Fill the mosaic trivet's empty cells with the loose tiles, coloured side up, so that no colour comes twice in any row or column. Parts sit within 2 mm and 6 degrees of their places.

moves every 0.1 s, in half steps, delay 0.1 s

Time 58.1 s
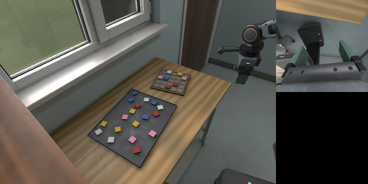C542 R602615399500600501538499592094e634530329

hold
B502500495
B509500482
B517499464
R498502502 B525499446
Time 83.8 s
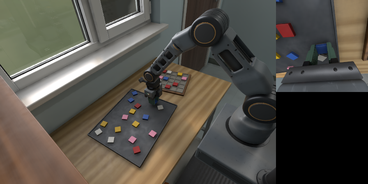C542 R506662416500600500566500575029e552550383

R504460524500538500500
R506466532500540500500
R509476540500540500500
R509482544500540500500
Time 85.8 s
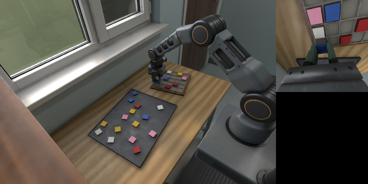C542 R514659456500600500591500458029e557561401

hold
R500500498500500500500
R500502500
R500512500
R498524500
R498526500
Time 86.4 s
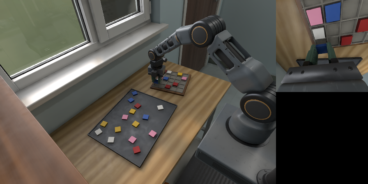C542 R514660456500600500590500457029e557562402

R500522500502500500500
R500514500
R500508500
hold
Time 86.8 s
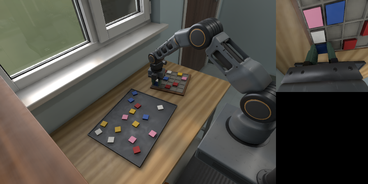C542 R514665456500600501591500457029e556564402

R500500500500500500510
R500500500500500500508
hold
hold
hold
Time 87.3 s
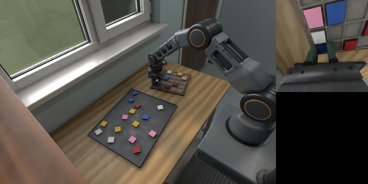C542 R514665456500600501591500457033e556564402

hold
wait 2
R500488500
R500474496500498500500
R493458484500488500500
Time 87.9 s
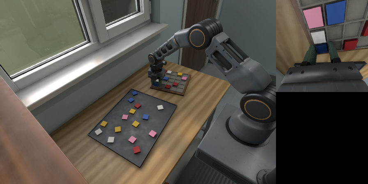C542 R514663456500600501591500458037e556562402

R486452469498476500500
R477456449500466500500
R469470430500462500500
R465484420500460500500
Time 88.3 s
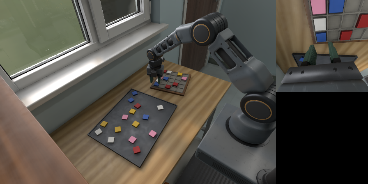C542 R509654446500600501598500479037e556555394

R465494418498462500500
R465498420498462500500
R465500418500462500500
R465500418500460500500
